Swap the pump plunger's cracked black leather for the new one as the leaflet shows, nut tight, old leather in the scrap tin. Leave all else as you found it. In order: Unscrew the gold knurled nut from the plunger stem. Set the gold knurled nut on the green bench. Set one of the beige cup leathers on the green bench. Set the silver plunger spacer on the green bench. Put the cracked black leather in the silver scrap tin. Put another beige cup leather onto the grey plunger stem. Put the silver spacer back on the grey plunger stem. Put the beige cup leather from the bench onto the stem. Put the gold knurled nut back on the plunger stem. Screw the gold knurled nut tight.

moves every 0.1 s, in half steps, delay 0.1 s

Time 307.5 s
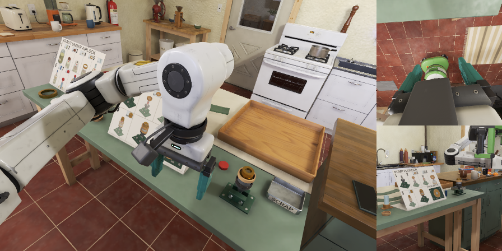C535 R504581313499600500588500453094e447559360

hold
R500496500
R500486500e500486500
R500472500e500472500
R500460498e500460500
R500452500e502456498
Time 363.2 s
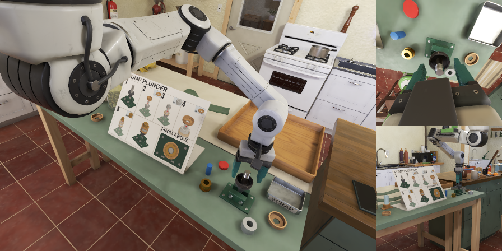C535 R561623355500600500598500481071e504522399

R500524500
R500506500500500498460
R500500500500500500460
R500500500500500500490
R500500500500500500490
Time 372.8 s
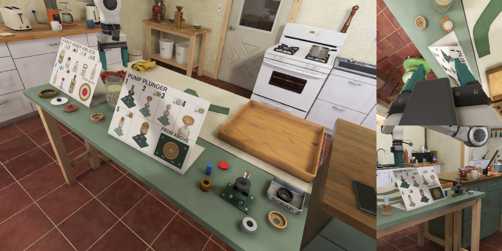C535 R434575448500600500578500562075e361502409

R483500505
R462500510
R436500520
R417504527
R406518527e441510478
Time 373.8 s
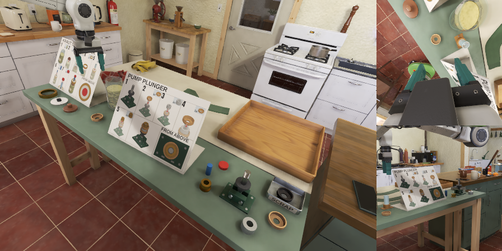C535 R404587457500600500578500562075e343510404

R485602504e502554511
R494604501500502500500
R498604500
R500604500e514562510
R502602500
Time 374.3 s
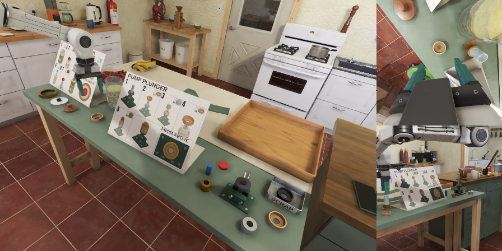C535 R400615458500600500579500561075e343527406

R500598500
R500580498
R500556498
R500530500
R500512500
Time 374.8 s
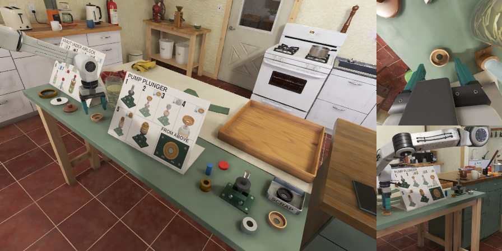C535 R400638458500600500579500561075e347542407

hold
hold
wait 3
R498498500
Re502490502
hold
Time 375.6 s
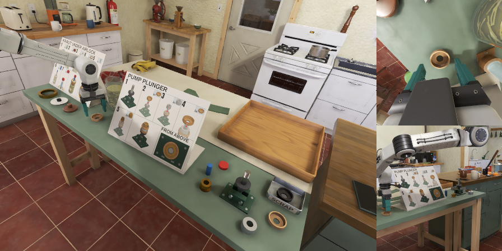C535 R400640458500600500579500561075e347543407

hold
hold
R500508500
R502520502
R502530502
R502534502500500502460
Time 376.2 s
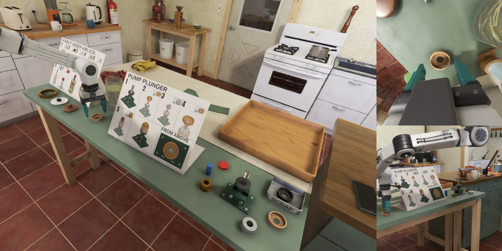C535 R400642458500600500579500561075e348543408

R500530502502500502460
R500524500500500500460
R500512500
R502502500500500500460
R500498500502500500460
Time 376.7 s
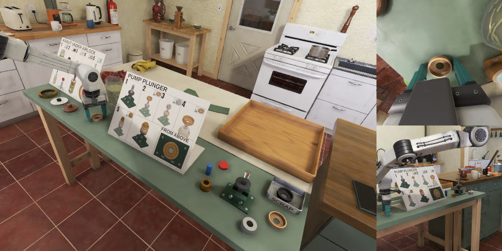C535 R400649459500600500579501561063e350549408

R500500500500500500460
R500500500500500500490
R500498498500500500490
R500498498500500500490
R500500500
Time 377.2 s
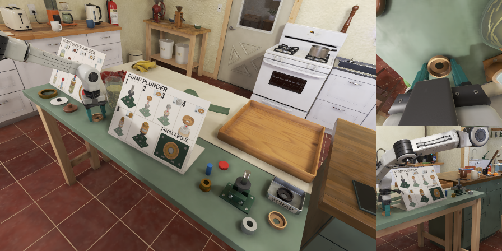C535 R400649459500600500579500561056e350548408

hold
hold
R500492500
R500478500
R500450500e488462502
R500424500e482444501
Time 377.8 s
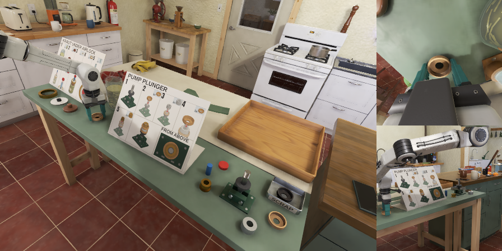C535 R400647459500600500579500561056e350547408

R500406500e480436499
R500398498e480438497
R500396500e483436495
R500398500e487438494
R500396500e489434492
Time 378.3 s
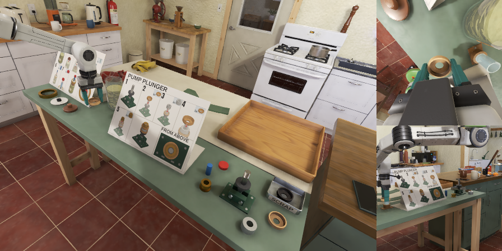C535 R400623459500600500579500561056e344531407

R500398500
R500396500
R502398498e494442487
R503398496e498442488
R508400491e500442486
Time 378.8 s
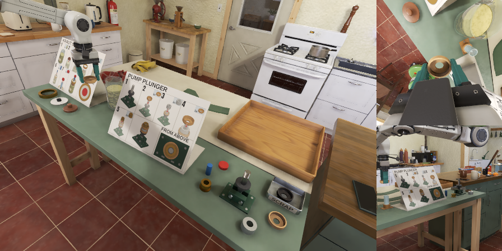C535 R400595459500600500579500561056e342514404

R522416477e504448488
R539436462e508456491
R554462446e513468496
R561484439e516478501
R551496450
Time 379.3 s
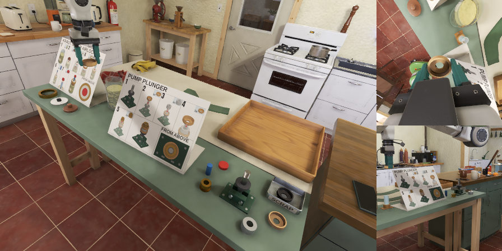C535 R407575451500600500579500561056e343501401

R534500465e507504505
R517502483e501510504
Re500506502
R502498498
hold
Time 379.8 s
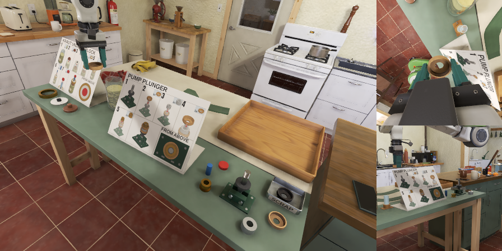C535 R416575443500600500579500561056e345501402

hold
B500500495
B500500486
B500500475
B500500465
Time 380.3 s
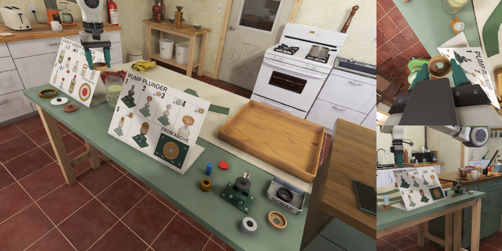C535 R422575443500600500581500559056e349501404

B500500456
B500500447
B500500439
B500500433
B500500429
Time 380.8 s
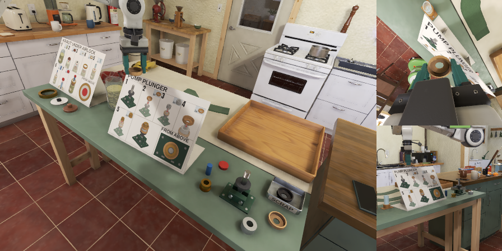C535 R461575438500600500591500541056e379501414

B500500425
B500500423
B500500423
B500500424
B500500427
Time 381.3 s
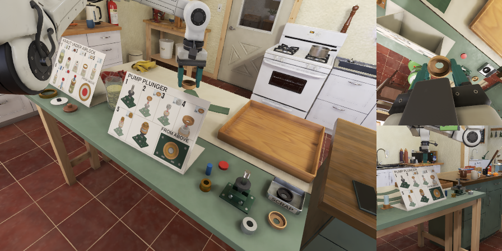C535 R514575417499600500599501513056e428501418

B500500432
B500500437
B500500444
B500500452
B500500461
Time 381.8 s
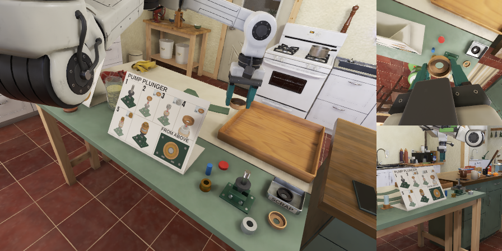C535 R552575388499600500599501489056e471501409

B500500471
B500500482
B500500492
hold
hold
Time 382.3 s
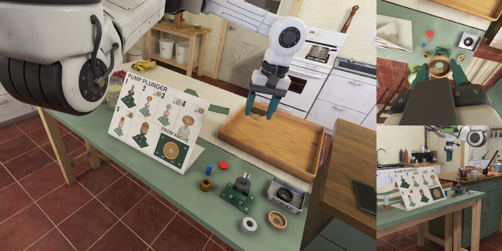C535 R563575377499600500598501481056e486501403

hold
R499500482
R497500459
R494502428e521506493
R492510412e532520493
R495536420
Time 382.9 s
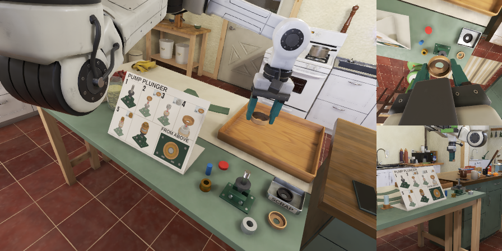C535 R562575369500600500598500481056e489501403

R496564440
R498588465
R498602486e524554502
R499606496e518556503
R500600498e516556501
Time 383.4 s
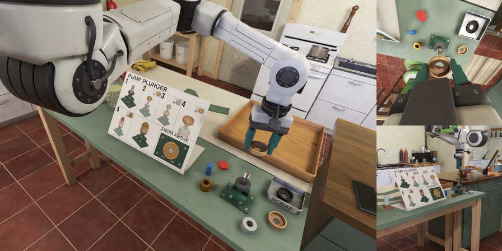C535 R561594356499600500598501481056e497512402

R500578500e512548500
R500552500e506532501
R500524500
R500508500
hold
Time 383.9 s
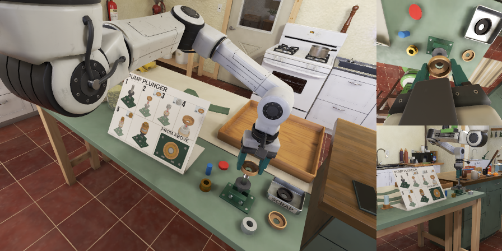C535 R561612355499600500598501481056e500523402

hold
hold
hold
R503498496
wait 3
R500502500
R500504500
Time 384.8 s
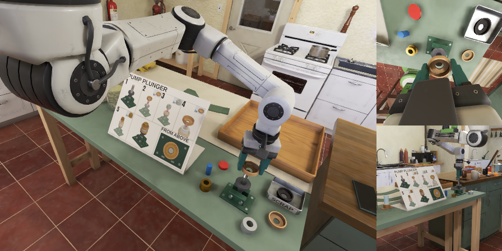C535 R562612355500600500598501481056e501523402

R500504500
hold
hold
hold
R498500500
R496504499
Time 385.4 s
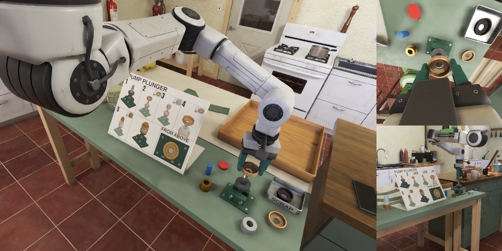C535 R562613355500600500598501481056e501524401

R496508499
R498514500
R500528500
R500540500
R500548500e506526499
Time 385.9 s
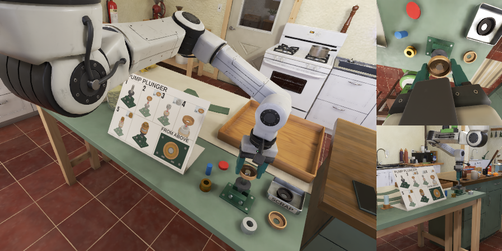C535 R561618355499600500598501481056e501526402

R500548498500500498511
R500538498
R500526500
R500512500
hold
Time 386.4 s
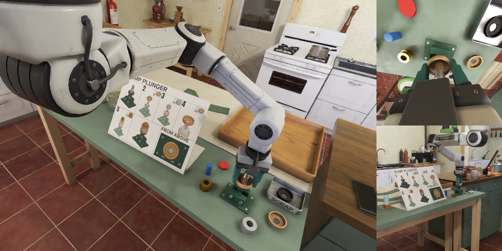C535 R561628355500600500598500481059e503533401

hold
hold
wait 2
R500480500
R500460500e497470504
R500436500
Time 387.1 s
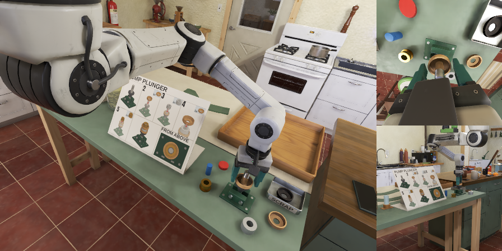C535 R561625355500600500598500481067e502533401

R501424496
R502438478
R504464454500500500491e523476485
R507488422e548488469
R510508404e561506459
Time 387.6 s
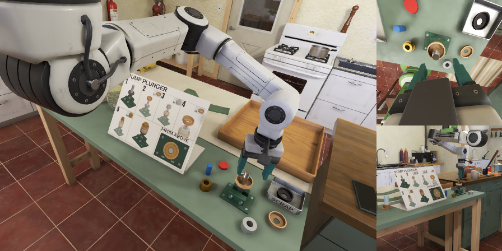C535 R562611348501600500598500481067e503523400

R509540408e567530452
R506566424e558548457
R504590450498500500500e538562468
R502598474e522566477
R502584490e513552484
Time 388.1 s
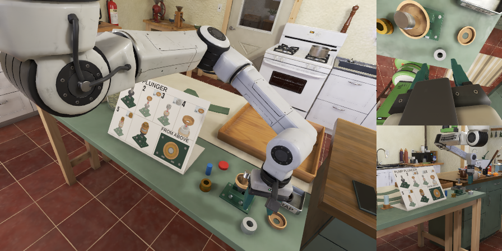C535 R564627329500600500598500481058e518532389

R501562496
R500532500
R500512500
R500502500
hold
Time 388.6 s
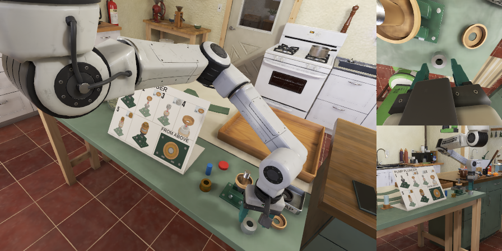C535 R564639328500600500598500481058e520541386

hold
hold
R500514500
R500528500500500500460
R500534500500500500460
R500530498500500500460
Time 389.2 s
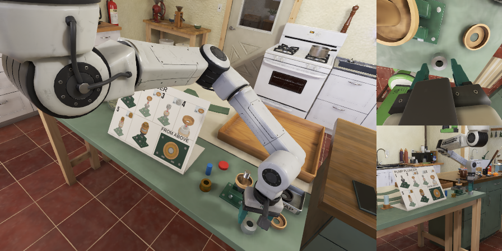C535 R564642328500600500598500481058e520544386

R500518498
R500506500500500500460
R500500500500500500460
R500500500500500500490
R500500500500500500490
R500500500500500500490
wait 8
R500494500e504490499
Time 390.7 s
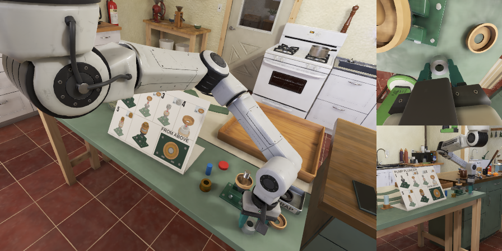C535 R564646328500600500598500481043e520547385

R500480500
R500450500
R500422500e496448513
R500402500e493434515
R499396504e489432516
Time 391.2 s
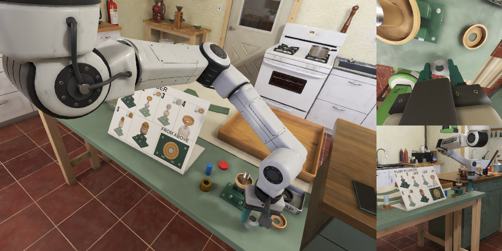C535 R564636328500600500598500481043e520540387

R497396516
R497402530
R495420554e456444533
R492442576
R491468590
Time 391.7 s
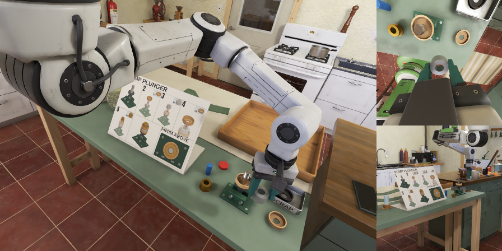C535 R564611335500600500598500481043e513523393

R491492592
R493510570
R495516542
R499512518
R499504506e500496500
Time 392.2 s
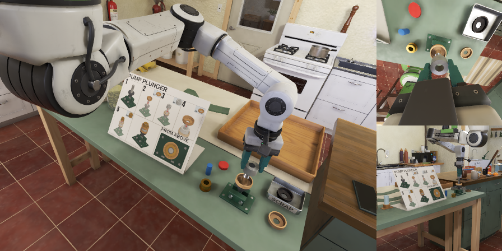C535 R562609354500600499598500481043e500522402

hold
hold
R500506498
R500512498
R500522498
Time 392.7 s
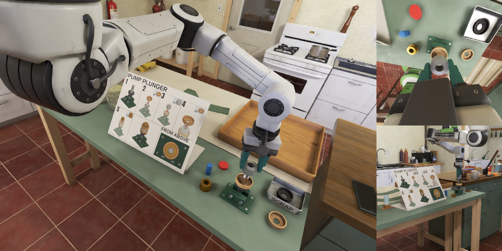C535 R562610355500600500598500481043e500522402

R500530500
R498542500
R498550500502500500511e509528497
R500544500e513520494
R500528500
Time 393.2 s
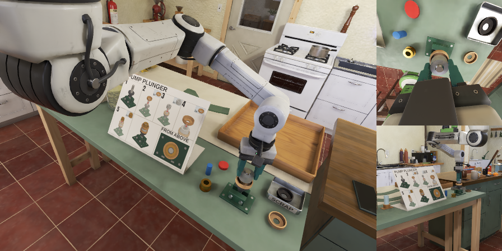C535 R561620355500600500598500481043e501529401

R500512500
hold
hold
R498500500
hold
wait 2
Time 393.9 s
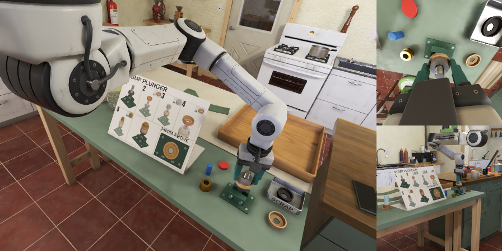C535 R561624355500600500598500481054e502531401

R500486500
R500472500
R500454500
R502444498
R516452486e511470492
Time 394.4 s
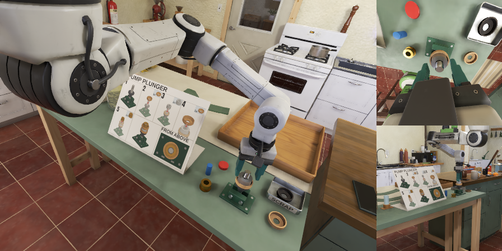C535 R562617355500600500598500481054e501528401

R534470475500500500517e532480479
R557486459e555498464
R574498447e571516451
R581516440e574530445
R576536444e571538441
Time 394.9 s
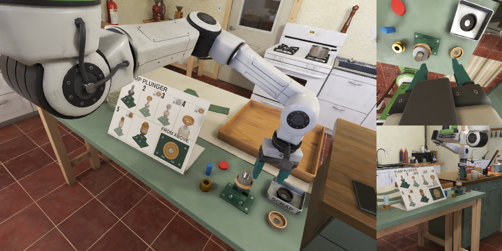C535 R575612345500600500598500481068e512525394

R565558452e560546441
R551578462e547558447
R534588475e529560460
R521594485e517562468
R509580493e510550477
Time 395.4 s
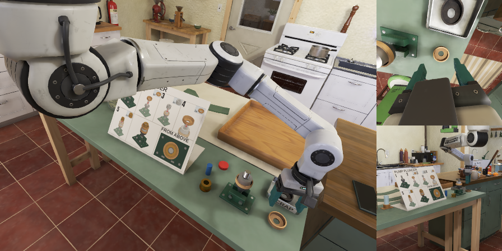C535 R589630335499600500598501481071e527539380

R503556496e505534485
R500530500
R500514500
hold
hold
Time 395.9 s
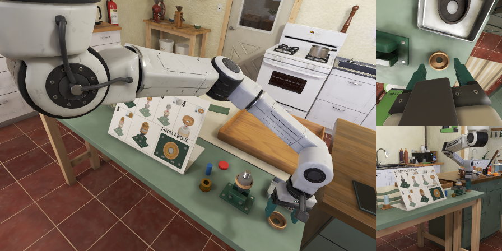C535 R590641334500600500598500481071e528547376

hold
R500514502
R500530502500500500460
R500536500500500500460
R500530500500500500460
R500518500
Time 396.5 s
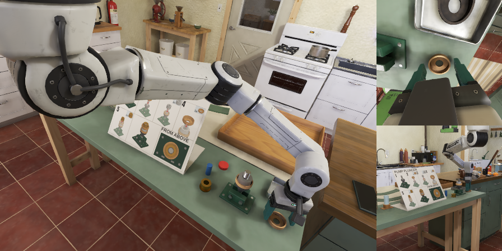C535 R590645335500600500598500481071e528551374

R500506500500500500460
R500500500500500500460
R500500498500500500490
R500500498500500500490
R500500500500500500490
R500500500
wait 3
R500492500
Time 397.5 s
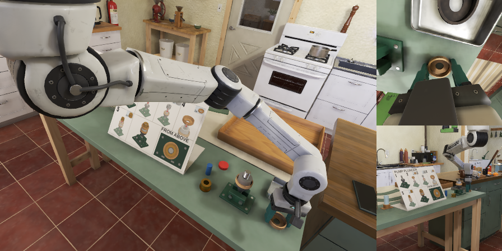C535 R590649334500600500598501481056e528553374

R500478500e501482506
R500446500e500462514
R498416502e496442524
R491398507e489432533
R484394512e480432537
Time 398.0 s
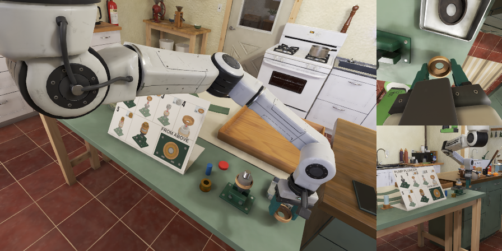C535 R590635335500600501598500481056e528545377

R470396521e469432543
R454406531e457434552
R438426544e442442557
R424450554e426456565
R415474559e421470562
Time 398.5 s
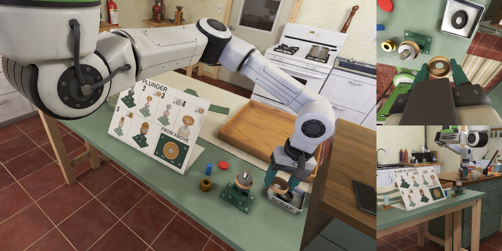C535 R578612343500600501598500481056e518527389

R417492559e420476556
R434512546
R461516528500500500500
R482514511
hold
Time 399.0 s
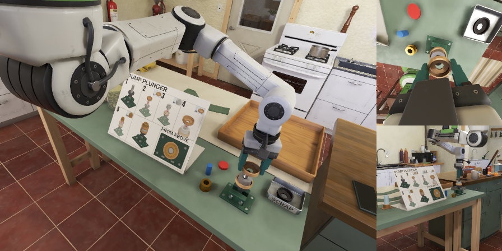C535 R562611354500600500598500481056e501523401

hold
R500500500
hold
R500504500
R500508502
R500512502
R500516500
